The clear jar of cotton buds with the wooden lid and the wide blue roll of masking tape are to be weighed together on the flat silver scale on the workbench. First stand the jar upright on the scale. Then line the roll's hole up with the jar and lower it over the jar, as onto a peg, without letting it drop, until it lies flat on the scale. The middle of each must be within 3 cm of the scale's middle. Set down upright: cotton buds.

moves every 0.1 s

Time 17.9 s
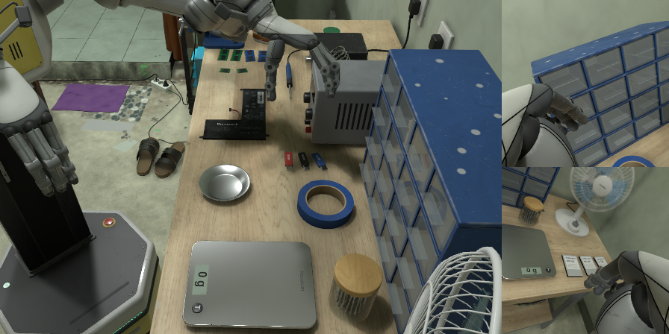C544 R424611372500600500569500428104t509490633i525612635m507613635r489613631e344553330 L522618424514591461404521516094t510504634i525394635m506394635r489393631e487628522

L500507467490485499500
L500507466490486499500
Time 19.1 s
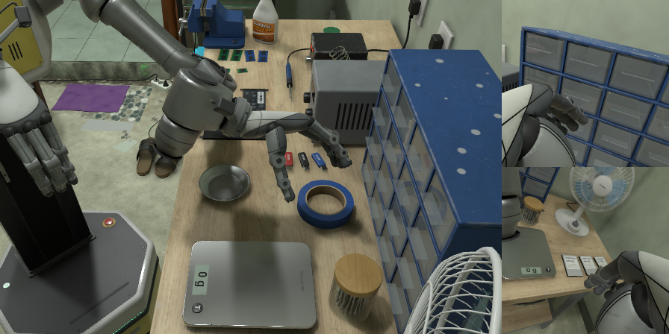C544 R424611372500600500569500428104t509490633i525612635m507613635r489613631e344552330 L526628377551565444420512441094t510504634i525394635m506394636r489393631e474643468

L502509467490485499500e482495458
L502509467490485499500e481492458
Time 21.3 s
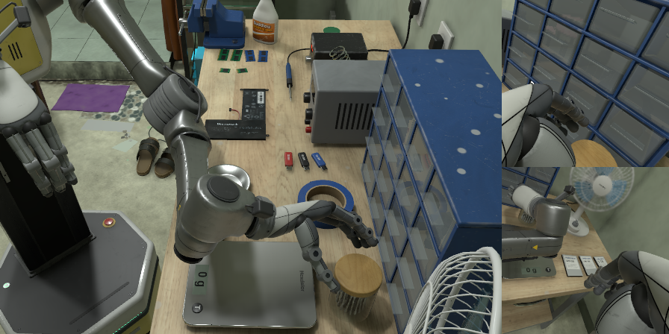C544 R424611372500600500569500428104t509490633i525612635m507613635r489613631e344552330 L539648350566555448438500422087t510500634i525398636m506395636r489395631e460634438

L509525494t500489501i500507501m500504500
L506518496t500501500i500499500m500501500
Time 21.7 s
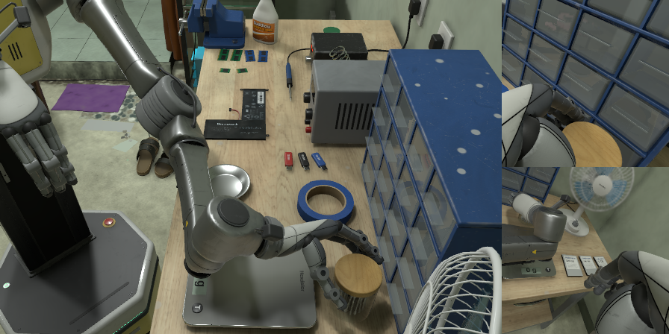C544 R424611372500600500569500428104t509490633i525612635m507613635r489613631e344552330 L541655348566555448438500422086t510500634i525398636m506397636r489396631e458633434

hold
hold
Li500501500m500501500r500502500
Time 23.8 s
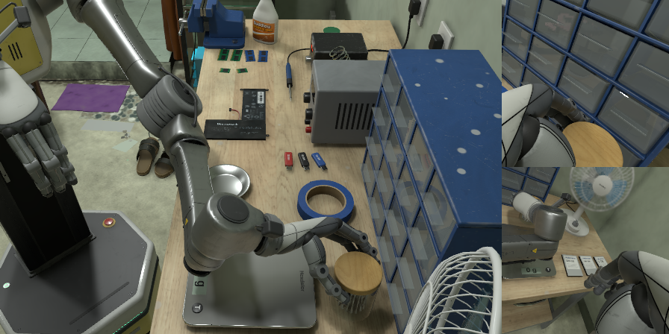C544 R424611372500600500569500428104t509490633i525612635m507613635r489613631e344552330 L541653348566555448438500422065t512491634i525411635m506409636r488411631e458633434

L492473503500502500500t501477498e509497506
L483470505500505500500t501477498
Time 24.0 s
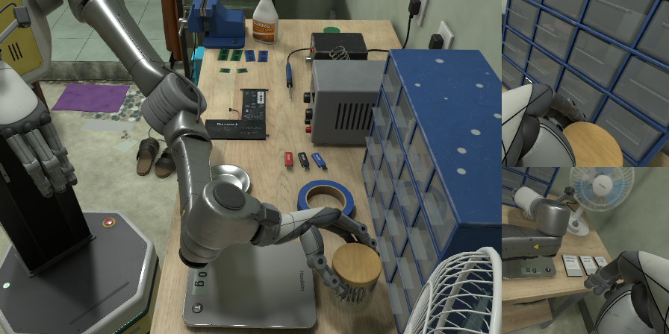C544 R424611372500600500569500428104t509490633i525612635m507613635r489613631e344553330 L539647349564555447436500423065t512491634i525411635m506409636r488411631e460633436

L471478509500507500500t501477498
L460489511500508499500t501477498
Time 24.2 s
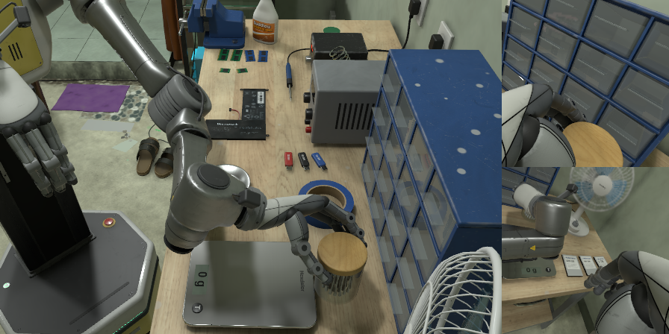C544 R424611372500600500569500428104t509490633i525612635m507613635r489613631e344553330 L534643350562555444433500426065t512491634i525411635m506409636r488411631e462636441

L455496511500508499500t501477498
L454499511500508500500t501477498e494523518
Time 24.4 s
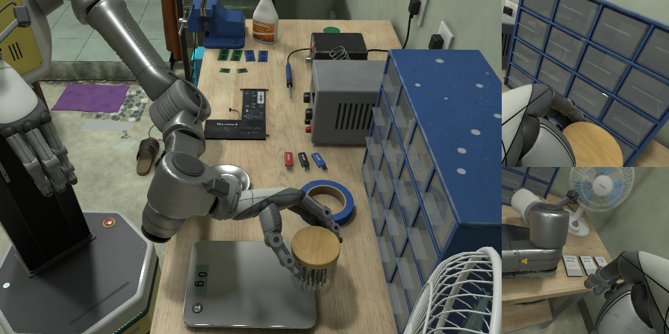C544 R424611372500600500569500428104t509490633i525612635m507613635r489613631e344553330 L521642353558554439427500431065t512491634i525411635m506409636r488411631e461643446

L455500511500508500500t501477498e494520517
L455500511500507500500t501477498e492519515
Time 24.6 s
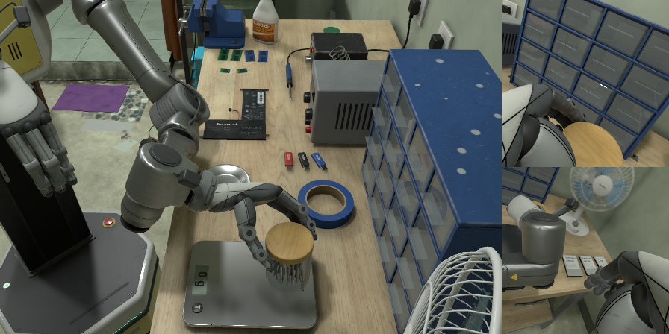C544 R424611372500600500569500428104t509490633i525612635m507613635r489613631e344552330 L514642355555554437424501434065t512491634i525411635m506409636r488411631e460647450

L458503510500506500500t501477498e491518512
L463506508500506500500t501477498
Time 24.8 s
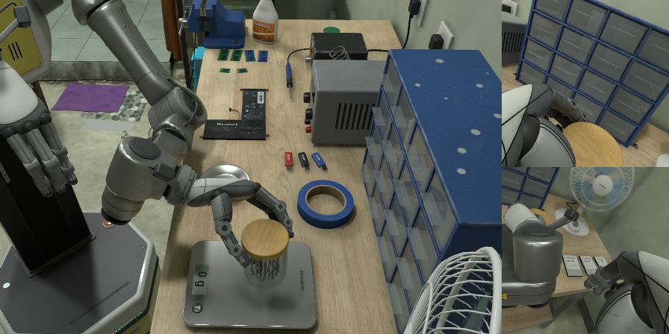C544 R424611372500600500569500428104t509490633i525612635m507613635r489613631e344553330 L505643357552554434421501438065t512491634i525411635m506409636r488411631e458651453

L477510505t501477498
L490513503t501477498
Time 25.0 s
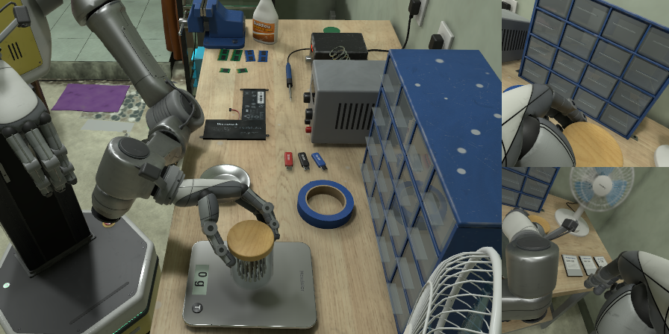C544 R424611372500600500569500428104t509490633i525612635m507613635r489613631e344553330 L499646358550554433420501440065t512491634i525411635m506409636r488411631e456654455

L497510501t501476498
Lt501476498
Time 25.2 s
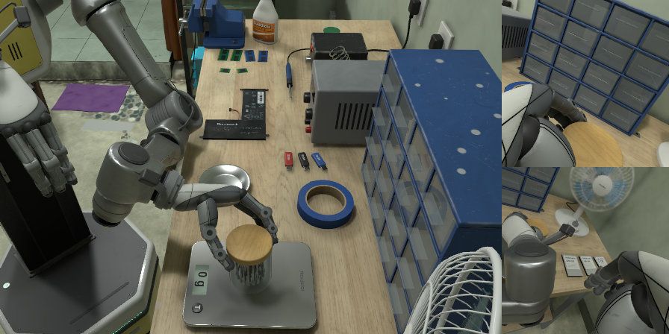C544 R424611372500600500569500428104t509490633i525612635m507613635r489613631e344553330 L499648358550554433420501440065t512491634i525411635m506409636r488411631e455656456

Lt501477497
Lt501476497
Lt501476497
Lt501477498
L499500501500500501500t501477498
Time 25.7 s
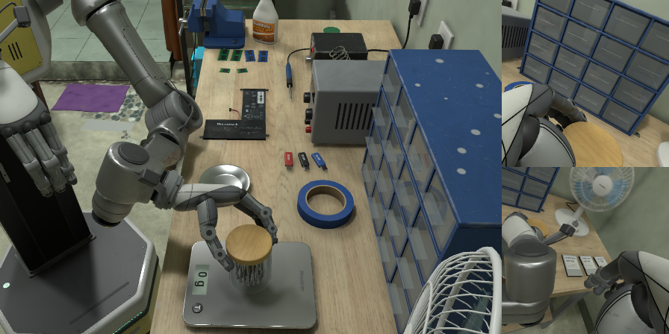C544 R424611372500600500569500428104t509490633i525612635m507613635r489613631e344553330 L499648358550554433420501440065t512491634i525411635m506409636r488411631e455656456

L499503501501500501500t501477498
L499505502501500501500t501477498
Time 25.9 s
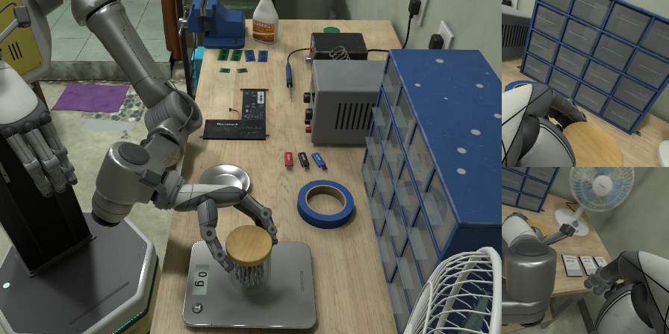C544 R424611372500600500569500428104t509490633i525612635m507613635r489613631e344553330 L499649358550555433420500440065t512491634i525411635m506409636r488411631e455656455

L499505502501500501500t501477498
L499504501t501477498
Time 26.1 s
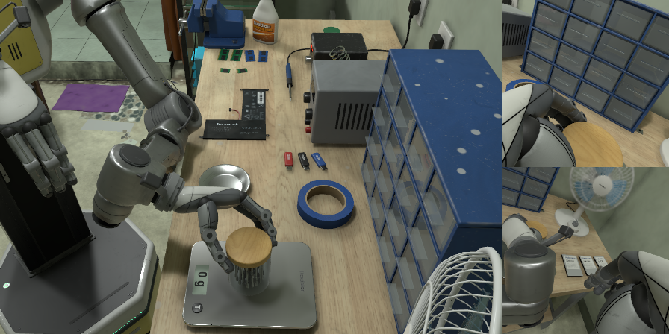C544 R424611372500600500569500428104t509490633i525612635m507613635r489613631e344553330 L499650358549556434420500440065t512491634i525411635m506409636r488411631e454656456

Lt501477498
Lt501477498
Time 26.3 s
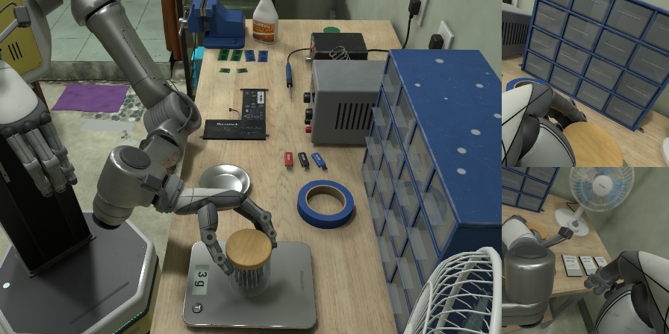C544 R424611372500600500569500428104t509490633i525612635m507613635r489613631e344553330 L498651358549556434420500440065t512491634i525411635m506409636r488411631e454656456

Lt501477498
Lt501477498i500511499
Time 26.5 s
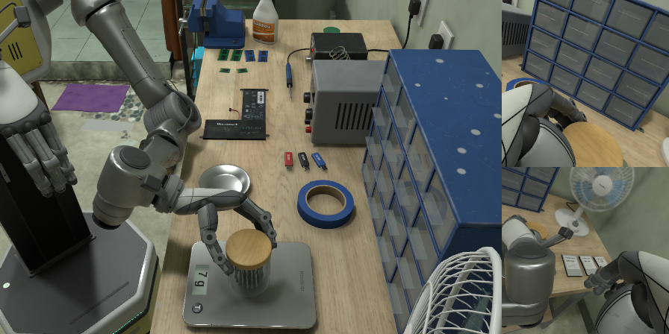C544 R424611372500600500569500428104t509490633i525612635m507613635r489613631e344553330 L498651358549556434420500440065t512491634i525411635m506409636r488411631e454656456

Lt500488500i500506500m500504500r500502500
Lt500501500i499500500m500501500r500501500
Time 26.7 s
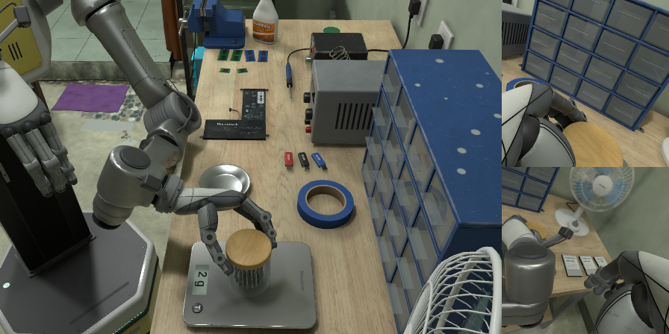C544 R424611372500600500569500428104t509490633i525612635m507613635r489613631e344553330 L498651358549556434420500440065t512491634i525411635m507409636r488411631e454656456

Li500499500m500499500r500499500
Li500499500
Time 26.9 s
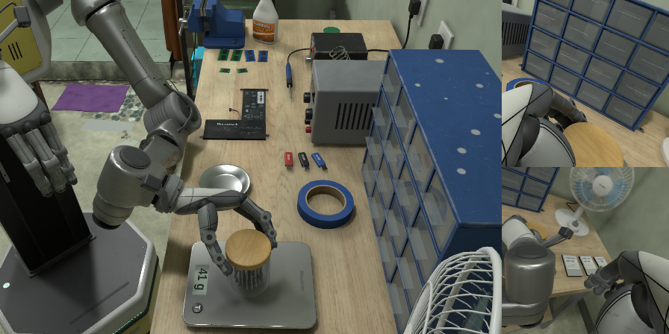C544 R424611372500600500569500428104t509490633i525612635m507613635r489613631e344553330 L498651358549556434420500440068t511494634i524410635m507409636r488411631e454656456

Lt500499500i500499500m500498500r500498500
Lt500501500i500499500r500498500
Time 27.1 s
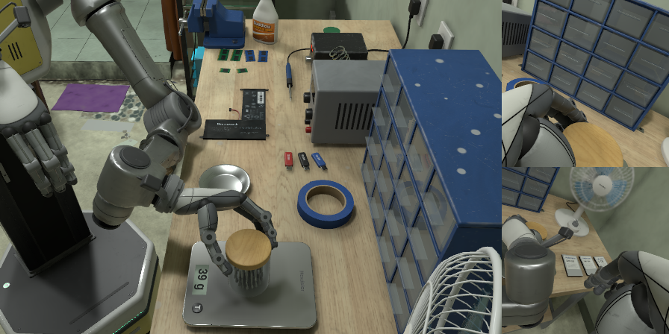C544 R424611372500600500569500428104t509490633i525612635m507613635r489613631e344553330 L498651358549556434420500440069t511494634i525409636m507407636r488410631e454656456

Lt499504500i500494500m500495500r500495500
Lt499508500i500489500m500492500r500490500
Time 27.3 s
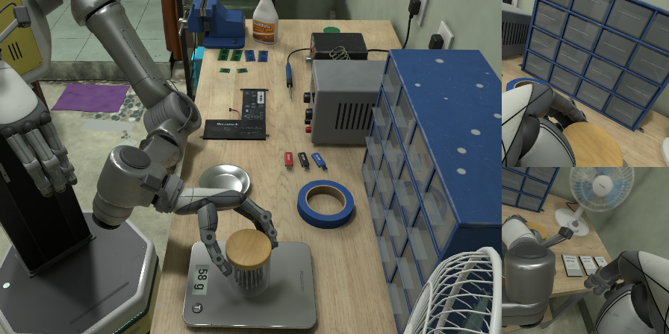C544 R424611372500600500569500428104t509490633i525612635m507613635r489613631e344553330 L498651358549556434420500440072t511495634i525407636m507406636r488408631e454656456

Lt499509500i500488500m500490500r500487500
Lt499508500i500490500m500490500r500488500
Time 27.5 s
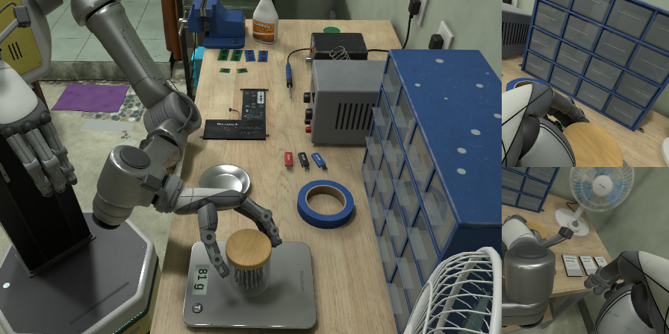C544 R424611372500600500569500428104t509490633i525612635m507613635r489613631e344553330 L498651358549556434420500440085t510501634i525399636m507400636r488400632e454656456

Lt499504500
hold
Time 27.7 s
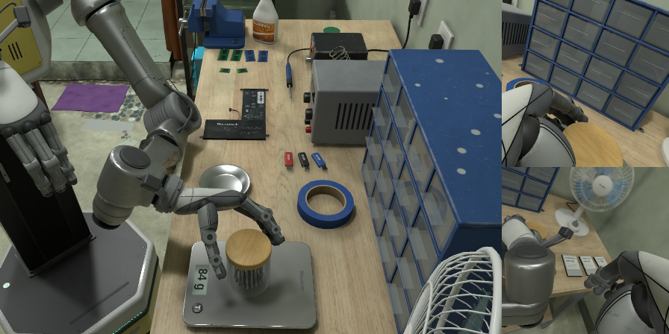C544 R424611372500600500569500428104t509490633i525612635m507613635r489613631e344553330 L498651358549556434420500440095t510505634i525394636m507394636r488393632e454656456

L498495503
L496487507
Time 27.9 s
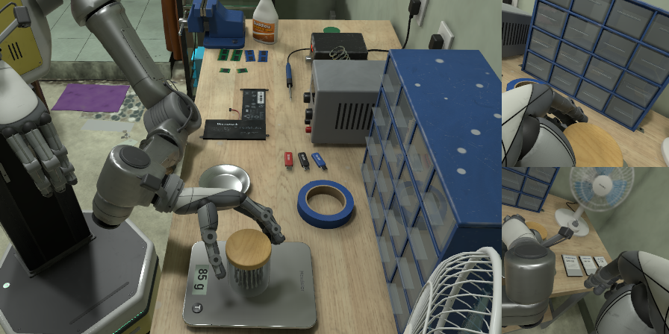C544 R424611372500600500569500428104t509490633i525612635m507613635r489613631e344553330 L498650358549556434420500440096t509505634i525393636m507393636r488393632e454656456

L494478513e506496501
L494471521500499500500e506496502
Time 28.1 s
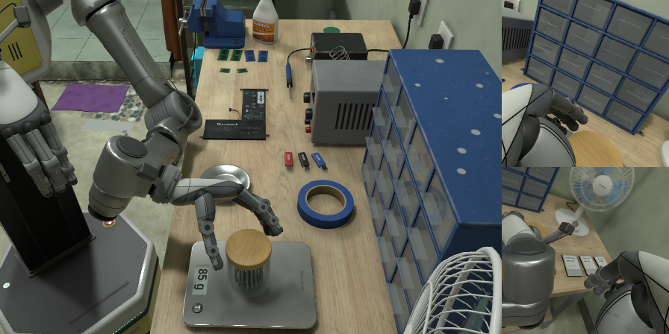C544 R424611372500600500569500428104t509490633i525612635m507613635r489613631e344553330 L497646361549556434420500440096t509505634i525393636m507393636r488393632e455656456

L501473528501494501500e497502499
L512482534503488502500e495502496
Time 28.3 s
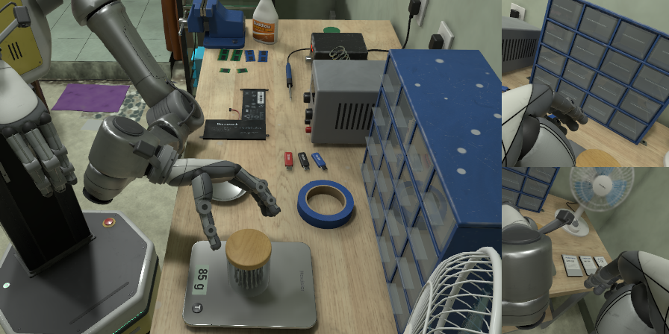C544 R424611372500600500569500428104t509490633i525612635m507613635r489613631e344553330 L497639367551557436422500438096t509505634i525393636m507393636r488393632e455656457

L520491537504484503500e498500498
L524497537504483503500e500499499
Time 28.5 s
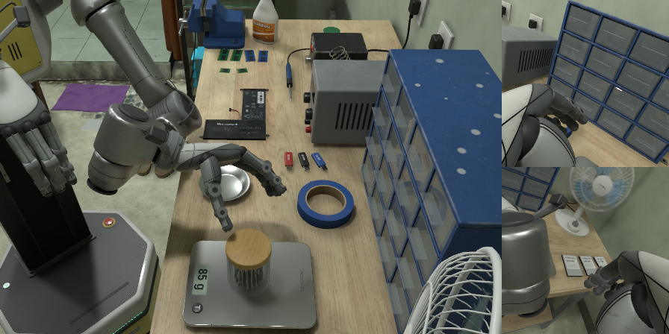C544 R424611372500600500569500428104t509490633i525612635m507613635r489613631e344553330 L501638375556560443429500429096t509505634i525393636m507393636r488393632e455657457

L525502537504482503500e495502498
L524506537504482503500e487506495
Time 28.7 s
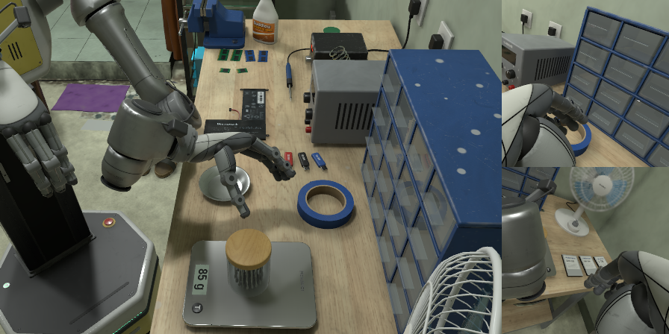C544 R424611372500600500569500428104t509490633i525612635m507613635r489613631e344553330 L507638383561563452439500421096t509505634i525393636m507393636r488393632e454657457

L523512535504482503500e483508494
L522519533505482502500e485508495
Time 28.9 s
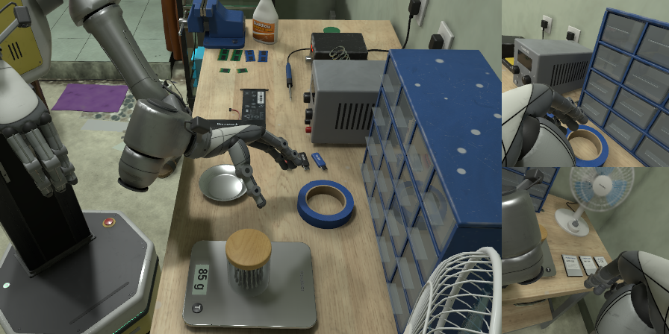C544 R424611372500600500569500428104t509490633i525612635m507613635r489613631e344552330 L512641391565566462449501414096t509505634i525393636m507393636r488393632e450659456

L522521531505483502500e489505496
L521522529504484503500e492503496
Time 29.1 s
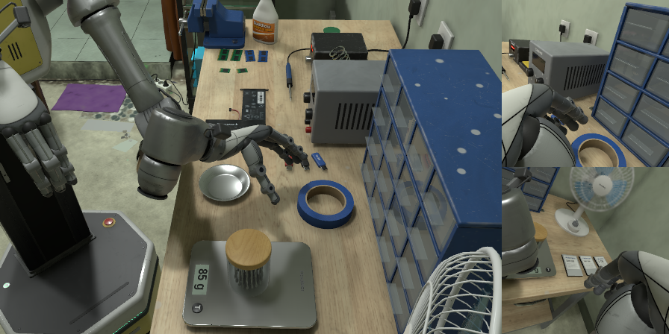C544 R424611372500600500569500428104t509490633i525612635m507613635r489613631e344553330 L517645398568568473460503408096t509505634i525393636m507393636r488393632e448661455

L517519526503487502500e496502498
L512514520502491501500
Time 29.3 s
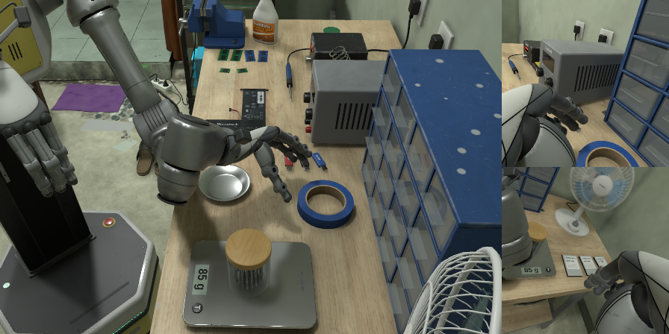C544 R424611372500600500569500428104t509490633i525612635m507613635r489613631e344553330 L521650404569570481469504405096t509505634i525393636m507393636r488393632e447661455

L507508512
L503503505
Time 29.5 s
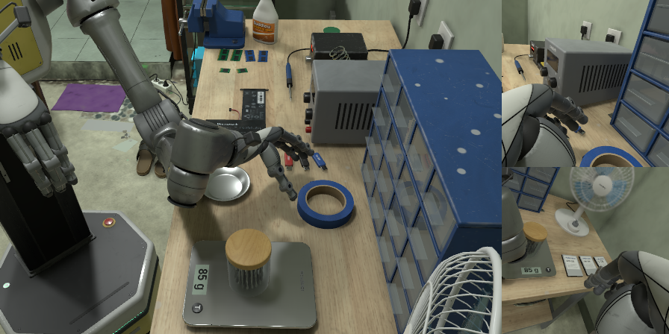C544 R424611372500600500569500428104t509490633i525612635m507613635r489613631e344553330 L523652407569571484473505404096t509505634i525393636m507393636r488393632e447662456

hold
L499499501
hold
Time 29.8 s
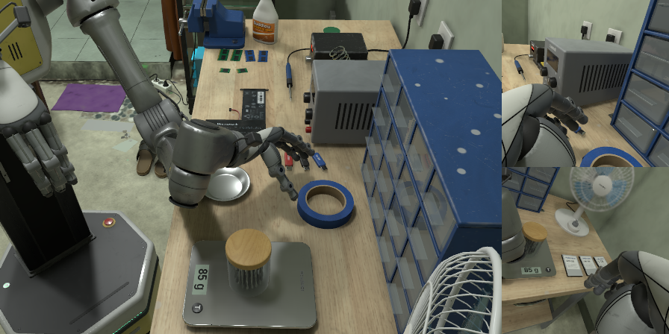C544 R424611372500600500569500428104t509490633i525612635m507613635r489613631e344553330 L523652407569571484473505404096t509505634i525393636m507393636r488393632e447662456

Lt499509498i500491498m499490499r499491498
Lt498512497r498491498
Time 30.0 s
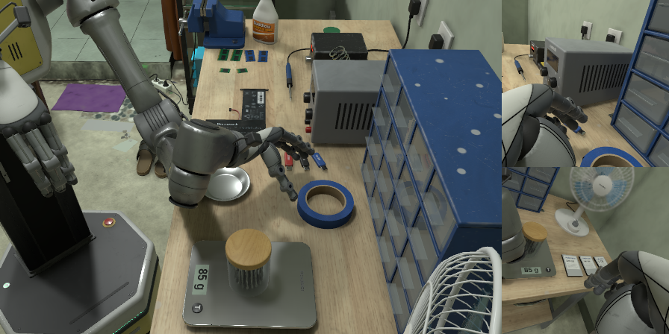C544 R424611372500600500569500428104t509490633i525612635m507613635r489613631e344553330 L523652407569571484473505404104t509510633i525388635m506388636r488388631e447662456

Lt498512496i501491497m500490498r496491498
Lt499511496i501493497m500491498r497491497
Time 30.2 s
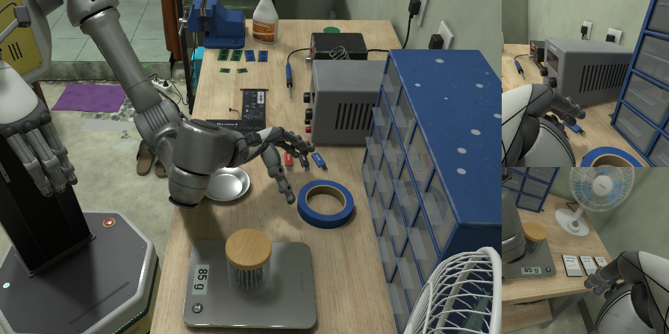C544 R424611372500600500569500428104t509490633i525612635m507613635r489613631e344553330 L523652407569571484473505404104t508517631i525384633m506382634r485383630e447662456

Lt499507497i501493497m500492498r498491497
Li500493497r499491496
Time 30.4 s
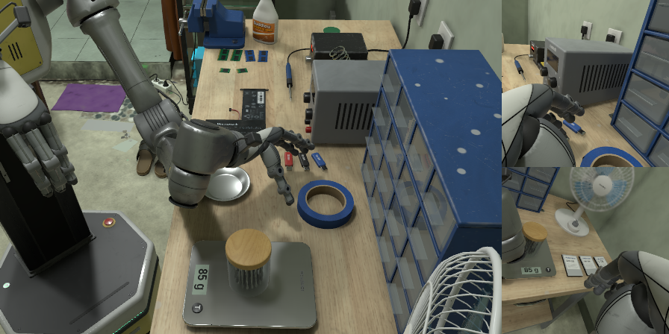C544 R424611372500600500569500428104t509490633i525612635m507613635r489613631e344553330 L523652407569571484473505404104t507521629i526378631m506377633r484377627e447662456

Li500495498m500496500r499491496
Lr499491496
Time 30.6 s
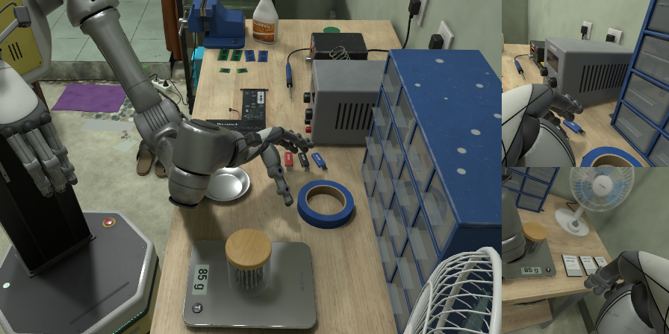C544 R424611372500600500569500428104t509490633i525612635m507613635r489613631e344553330 L523652407569571484473505404104t507522628i526375630m506374633r484371625e447662456

Lm500497500r499491495
Lr499491495
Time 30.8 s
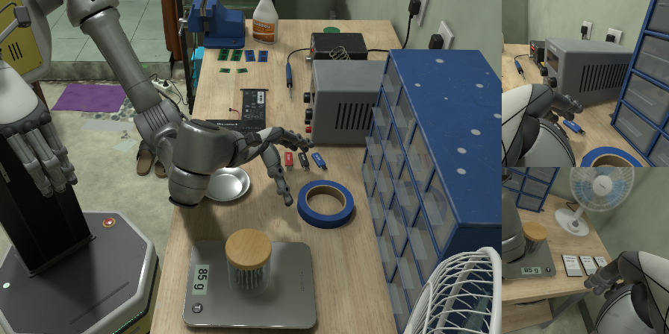C544 R424611372500600500569500428104t509490633i525612635m507613635r489613631e344553330 L523652407569571484473505404104t507523628i526375630m506373633r483365622e447662456

Lr499492495
Lr499492494
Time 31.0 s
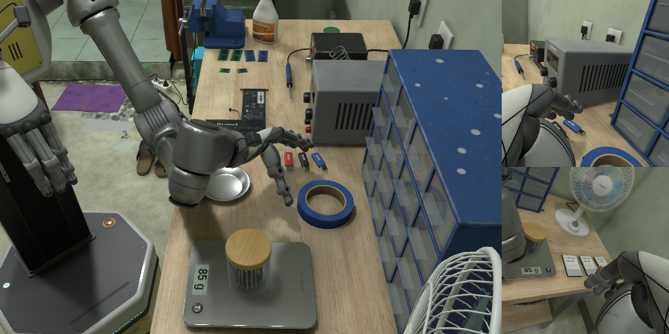C544 R424611372500600500569500428104t509490633i525612635m507613635r489613631e344553330 L523652407569571484473505404104t507523628i526375630m506372633r483360619e447662456

Lr499492494
R499498501 Lr499492494
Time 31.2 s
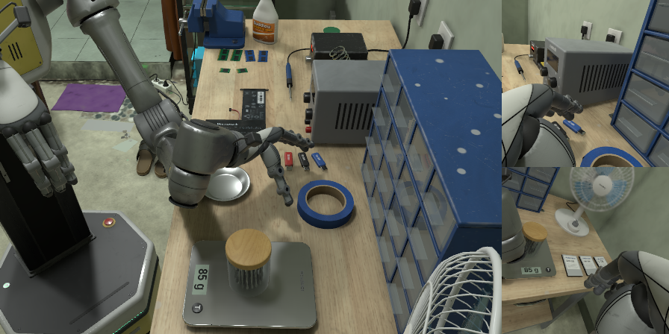C544 R424611372500600500569500428104t509490633i525612635m507613635r489613631e344553330 L523652407569571484473505404104t507523628i526375630m506372633r482355615e447662456

R499494501e500497499 L500500501r499494495e499495500
R499489501e501491499 Lr500495496e497491501
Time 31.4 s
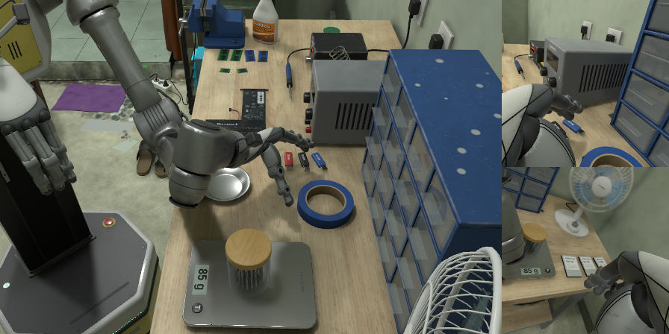C544 R424609372500600500569500428104t509490633i525612635m507613635r489613631e344552330 L524653407569571484473505404104t507523628i526375630m506372633r481351612e447661456

R499486501e501487499 Lr500496497e496488502
R499485501e501486499 Le496488502
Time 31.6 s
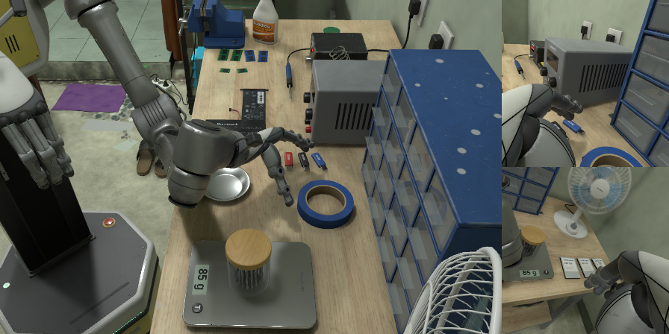C544 R424606372500600500569500428104t509490633i525612635m507613635r489613631e344549330 L524653407569571484473505404104t507523628i526375630m506372633r482348609e446659457

R500484501e501487500 L499499501r500497498e496488502
R500486501e501488500 Lr500497497e497489501
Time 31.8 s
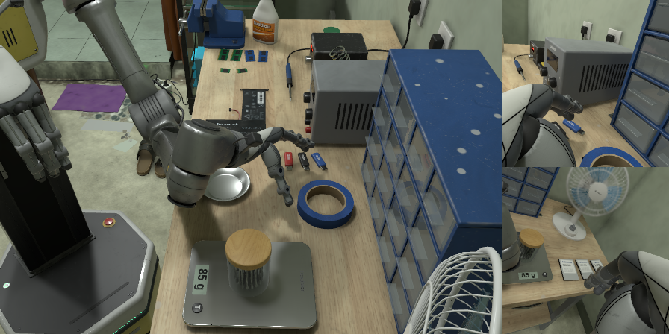C544 R424603372500600500569500428104t509490633i525612635m507613635r489613631e344545330 L524652407569571484473505404104t507523628i526375630m506372633r481346608e445657458

R499490501e500493499 L499499501r499497497
R499494501e500496500
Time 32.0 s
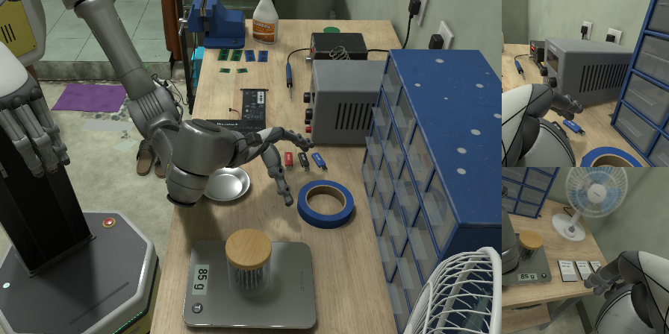C544 R424601372500600500569500428104t509490633i525612635m507613635r489613631e344543330 L523653407569571484473505404104t507523628i526375630m506372633r481345606e444655459

hold
Lr500499499
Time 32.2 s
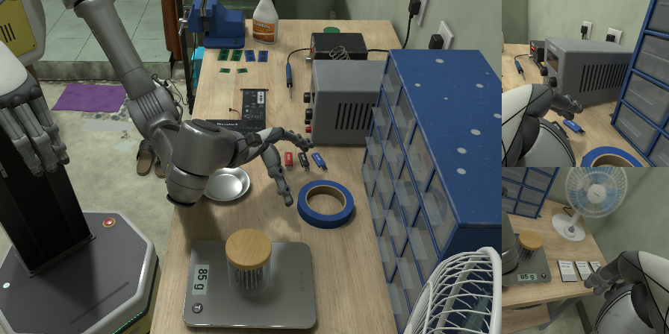C544 R424601372500600500569500428104t509490633i525612635m507613635r489613631e344542330 L523653407569571484473505404104t507523628i526375630m506372633r481344605e444655459

hold
hold
L507504500
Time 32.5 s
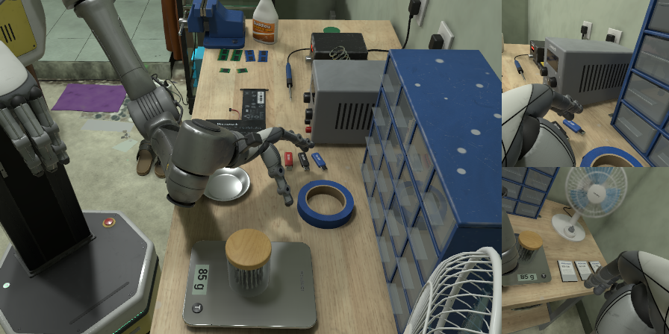C544 R424601372500600500569500428104t509490633i525612635m507613635r489613631e344542330 L524653407569571484473505404104t507523628i526375630m506372633r481343605e444655459

L515510499500501500500
L522517498
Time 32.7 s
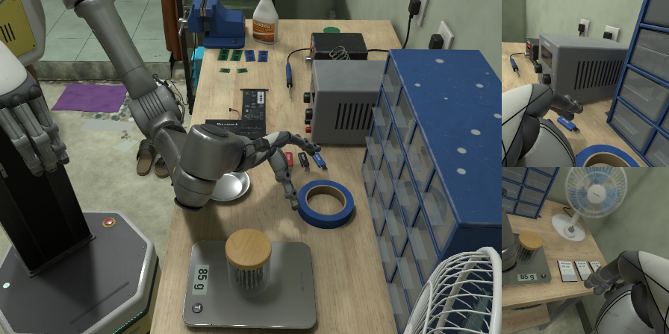C544 R424601372500600500569500428104t509490633i525612635m507613635r489613631e344542330 L528656406569571484472505404104t507523628i526375630m506372633r481343605e445654459

L526522496500502500500
L522521496500503500500
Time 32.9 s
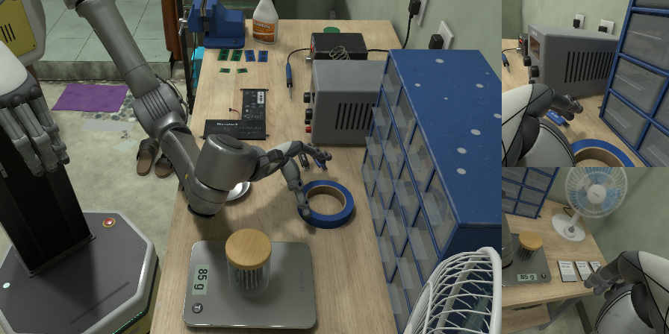C544 R424601372500600500569500428104t509490633i525612635m507613635r489613631e344542330 L534661405569571483471506404104t507523628i526375630m506372633r481343605e447653458

L516518497
L510514498
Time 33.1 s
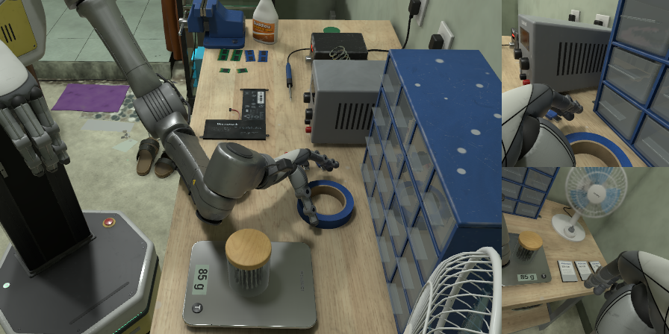C544 R424601372500600500569500428104t509490633i525612635m507613635r489613631e344542330 L537665404568571483470506405104t507523628i526375630m506372633r481343605e448652458

L506511499
L502506500500501500500
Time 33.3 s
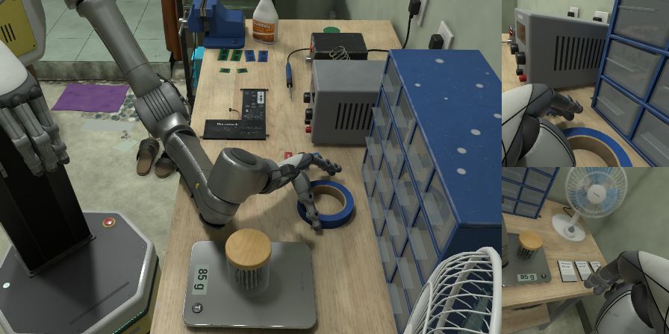C544 R424601372500600500569500428104t509490633i525612635m507613635r489613631e344542330 L538667404568571483470506405104t507523628i526375630m506372633r481343605e448652458

L500501501
hold
